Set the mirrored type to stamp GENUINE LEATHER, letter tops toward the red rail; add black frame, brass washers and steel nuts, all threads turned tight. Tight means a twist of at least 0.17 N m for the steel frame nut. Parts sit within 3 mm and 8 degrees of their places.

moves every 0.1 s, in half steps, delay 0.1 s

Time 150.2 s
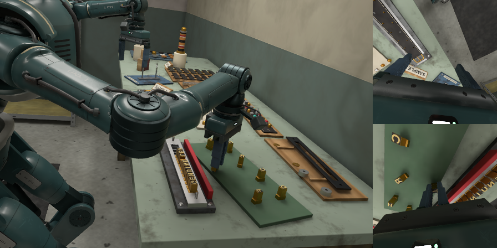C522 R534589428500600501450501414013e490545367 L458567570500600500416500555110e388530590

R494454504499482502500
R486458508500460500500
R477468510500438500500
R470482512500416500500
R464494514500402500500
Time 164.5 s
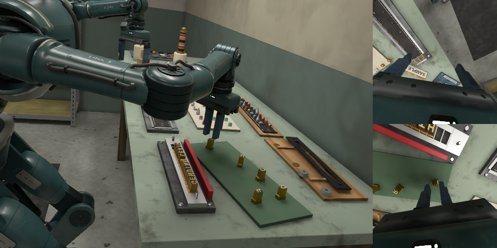C522 R531584458500600500428500569022e498539390 L458567570500600500416500555110e388530590

R500510500
R503516499
R503522499
R500524500
R498520499
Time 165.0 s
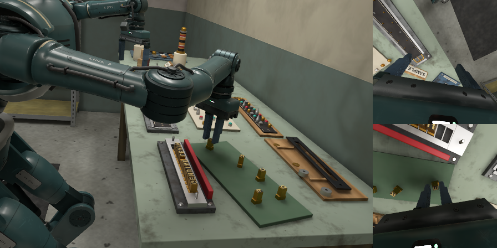C522 R531589458500600500428500569022e498541390 L458567570500600500416500555110e388530590

R500514500
hold
hold
R500500500501500498486
hold
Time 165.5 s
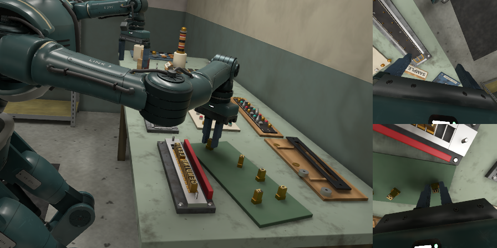C522 R531591458500600500428500569021e498542390 L458567570500600500416500555110e388530590

hold
hold
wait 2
R500488500
R500476500499502502500
R496460499500512500500
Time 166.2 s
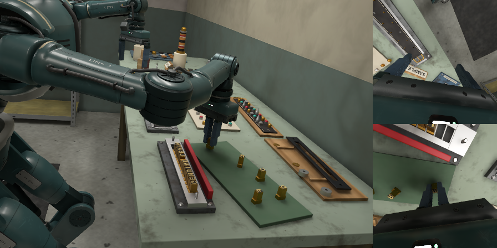C522 R531588458500600500428500570013e498540390 L458567570500600500416500555110e388530590

R491452496500524500500
R480456490500550500500
R472470485500574500500
R464488482500594500500
R459496479499610502500
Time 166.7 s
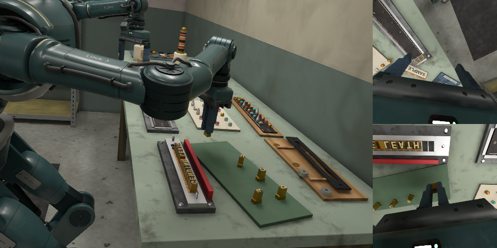C522 R525579455501600500474500596013e498537385 L458567570500600500416500555110e388530590

R457500479499614502500
R457500479500614500500
R457500479498614499500
R459502479499614502500
R461502480499608502500
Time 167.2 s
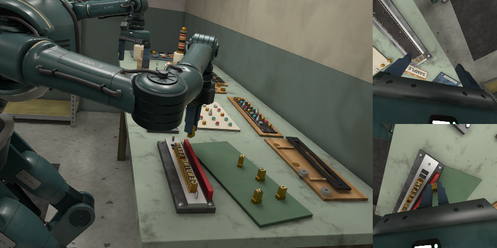C522 R514579449500600500570500571013e495540377 L458567570500600500416500555110e388530590

R464502482500596500500e492498477
R473504487500572500500e494484478
R484506492500546500500e496488488
R493504497500522500500e499498497
R498504499
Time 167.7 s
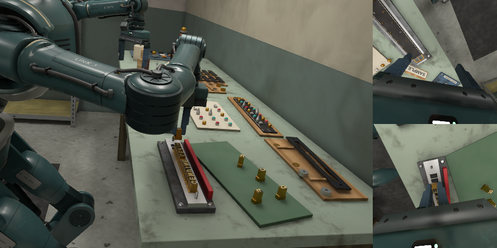C522 R507581446500600500598500521013e494538373 L458567570500600500416500555110e388530590

hold
hold
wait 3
R500504500
R500510500498500499500
R500518500
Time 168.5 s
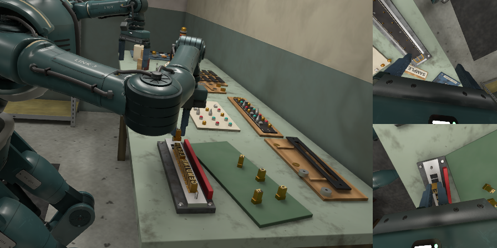C522 R508582446500600499598500521013e494539373 L458567570500600500416500555110e388530590

R500522500
R500520500
R500518500
R500516500
R500512500
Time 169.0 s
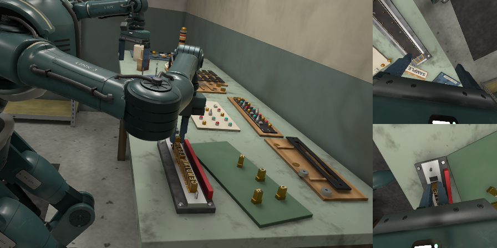C522 R508587446500600499598500521013e493542373 L458567570500600500416500555110e388530590

R500508500
R500508500
hold
hold
hold
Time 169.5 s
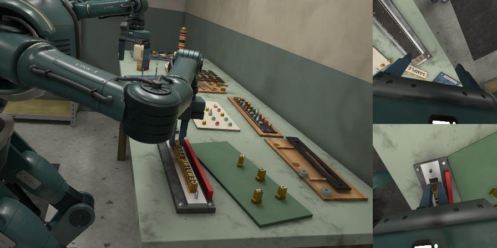C522 R508589446500600499598500521013e493542373 L458567570500600500416500555110e388530590

R500502500
R500506500500500500510
R500506500500500500509
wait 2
R500498500
R500492500
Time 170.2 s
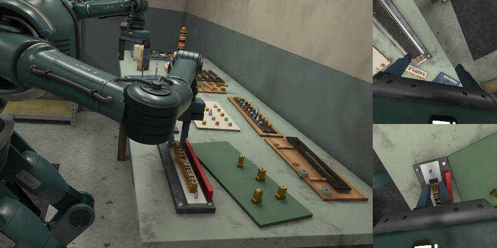C522 R508590446500600499598500521022e493543373 L458567570500600500416500555110e388530590

R503482499500498500500
R514472497500490500500
R530468495500480500500
R558474490500458500500
R589482486500438500500
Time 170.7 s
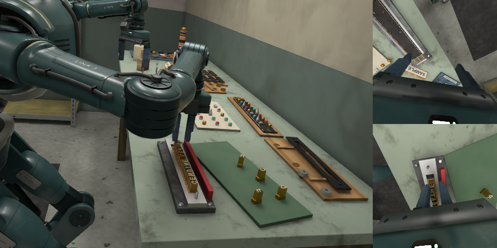C522 R514583445500600499593500537022e494539373 L458567570500600500416500555110e388530590

R609494480500424500500
R618502480502416501500
R616506479502418501500
R604506483501426498500
R574506486499444497500
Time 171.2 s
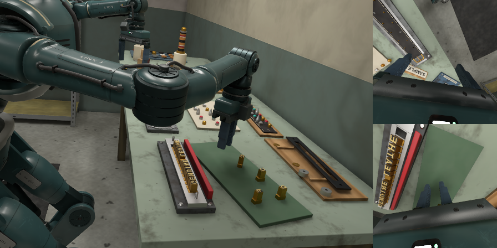C522 R543583440499600500546500589022e497537381 L458567570500600500416500555110e388530590

R547506490501464498500
R523506496501482498500
R508504501
hold
R500502500
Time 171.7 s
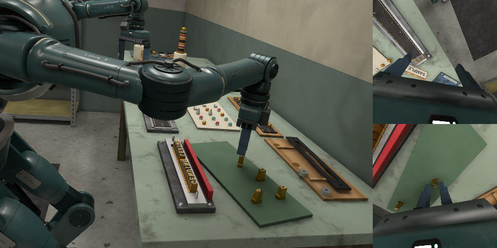C522 R549584439500600500531500595022e497536384 L458567570500600500416500555110e388530590

hold
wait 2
R500502500
R500504500
R498510499
R498518499
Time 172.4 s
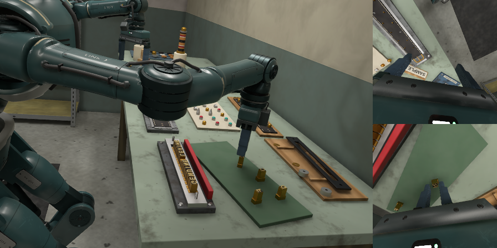C522 R549585438500600500531500595022e497537384 L458567570500600500416500555110e388530590

R500524500
R500526500
R500520500
R500512500
R500506500
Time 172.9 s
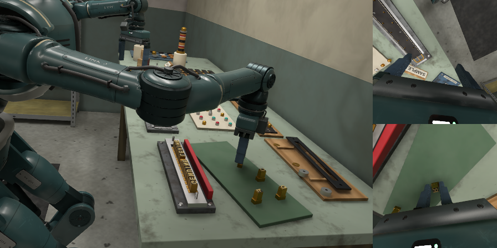C522 R549590438500600500531500595022e497539384 L458567570500600500416500555110e388530590

hold
hold
R500500500500500500486
hold
hold
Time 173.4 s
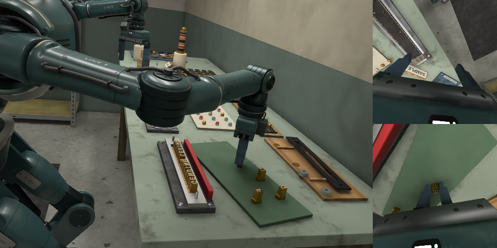C522 R549591438500600500531500595016e497539384 L458567570500600500416500555110e388530590

hold
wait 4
R500488500
R497476501
R488460504500508500500
R474452507499520502500
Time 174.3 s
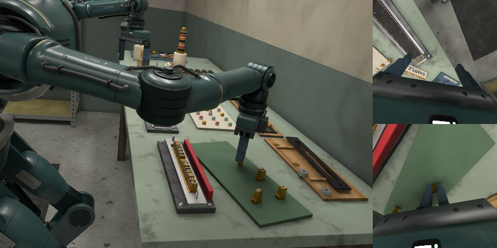C522 R549588439500600500532500595013e497538383 L458567570500600500416500555110e388530590

R445456515500540500500
R416470523500558500500
R393486527500574500500
R381496530499584502500
R382502531501582503500
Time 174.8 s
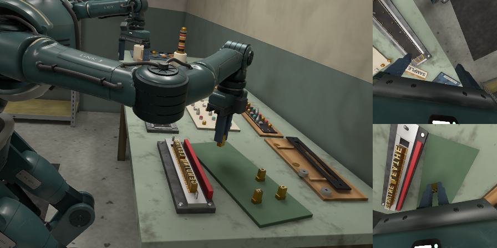C522 R529580444501600500573499569013e495537377 L458567570500600500416500555110e388530590

R390504528501578503500
R417506521499558502500e500502500
R447506514499538502500
R475506509499520502500
R490504503
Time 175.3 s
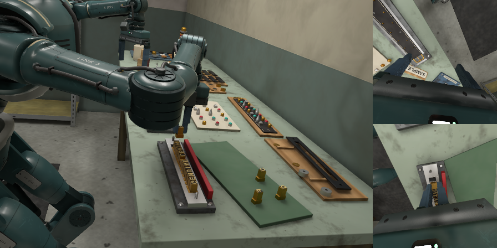C522 R507581449500600500598500522013e495538376 L458567570500600500416500555110e388530590

hold
hold
hold
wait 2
R501506503
R501510503
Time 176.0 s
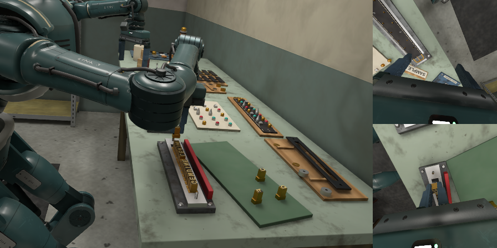C522 R507581449500600499598500521013e495538376 L458567570500600500416500555110e388530590

R499516502
R500522500
R500522500
R500518500
R500514500501500498500
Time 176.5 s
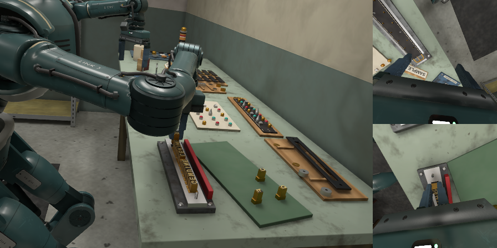C522 R507587450500600499598501521013e495541376 L458567570500600500416500555110e388530590

R499512497
R498510499
R500508500
hold
hold
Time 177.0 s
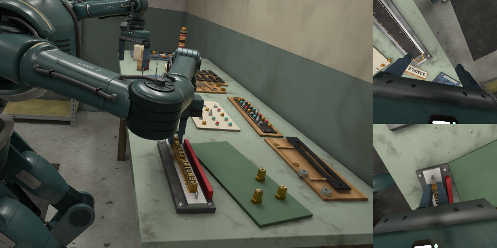C522 R507589449500600500598500521013e494542376 L458567570500600500416500555110e388530590

hold
R500504500
R500506500500500500510
R500504500500500500509
hold
hold
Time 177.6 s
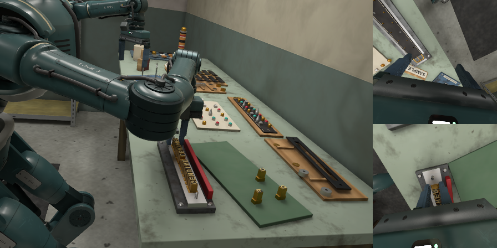C522 R507590450500600500598500521022e494542376 L458567570500600500416500555110e388530590

hold
R500490500
R500480500
R499464502
R499454502
R500460500
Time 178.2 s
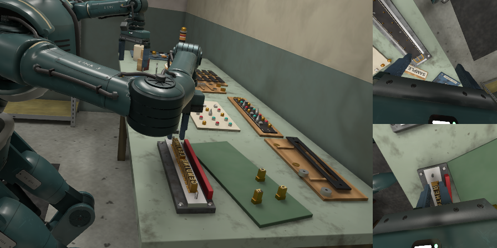C522 R507583450501600500598500521022e495539376 L458567570500600500416500555110e388530590

R500474500
R500486500
hold
hold
hold
B504500504
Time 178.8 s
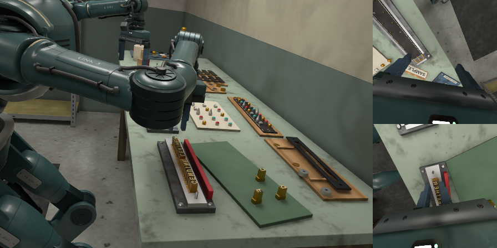C522 R507579450500600500598500521022e495537376 L458567570500600500416500555110e388530590

B515500514
B531501527
B545502538
R504502501 B552503543
B551503543
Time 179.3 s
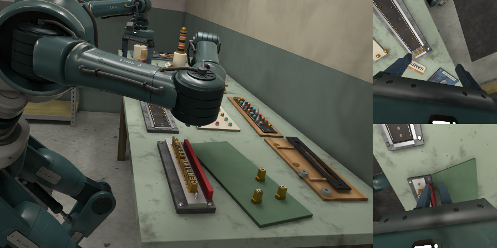C522 R524579466500600500595500531022e520538392 L462567580500600500411500546110e390530593

B542502536
B529501524
B512500511
hold
hold
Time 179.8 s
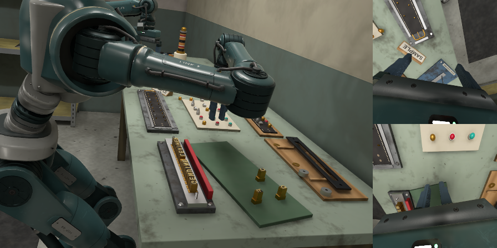C522 R535579479500600500592500539022e537538405 L465567588500600500408500539110e392530595

hold
hold
hold
hold
R517502496500502500500
R539504489501504498500
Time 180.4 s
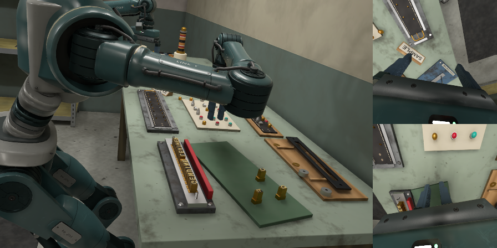C522 R535579479500600500592500538022e536538404 L465567588500600500408500539110e392530595

R570506480501506496500
R596508473500510496500
R618510467500512494500
R630510465501512492500
R635510463503512493500
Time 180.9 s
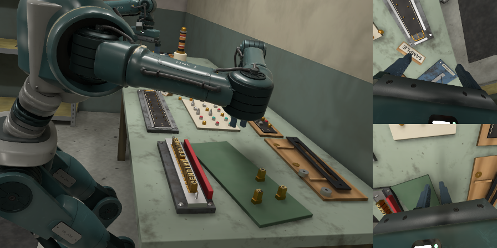C522 R559581472504600500595496531022e536537400 L465567588500600500408500539110e392530595

R632510464502512494496
R635510463501514492500
R632508464501514492500
R625508467501512492500
R610510472501510492500
